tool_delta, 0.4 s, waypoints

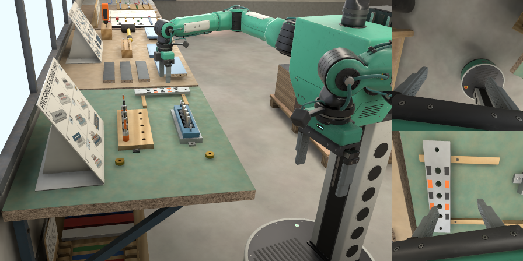R -115 575 1628, 0 100 0, 39 0 -92, 74. L 259 417 648, 0 100 0, -42 0 91, 110. Base. Camera 675, 2 46 89, 100 -4 0

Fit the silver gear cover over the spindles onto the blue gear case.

R503451534500500523500 L500500500 B500500500
